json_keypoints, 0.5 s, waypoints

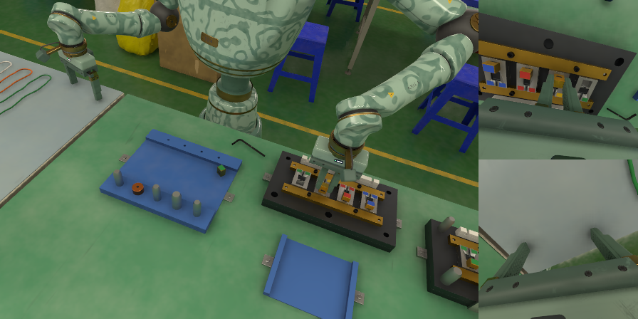R 359 -310 14, 0 0 -100, 0 -100 0, 110. L 248 453 66, 0 -1 -100, 27 -96 1, 17. Base. Camera 794 529 644, -59 -35 -73, -60 80 11
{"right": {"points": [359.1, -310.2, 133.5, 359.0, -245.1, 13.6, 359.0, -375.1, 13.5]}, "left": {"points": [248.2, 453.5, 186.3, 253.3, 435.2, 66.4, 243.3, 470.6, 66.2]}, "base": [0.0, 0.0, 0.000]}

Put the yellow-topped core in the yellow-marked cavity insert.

{"left": {"points": [248.1, 453.8, 179.6, 250.9, 443.5, 59.6, 245.5, 462.8, 59.5]}}
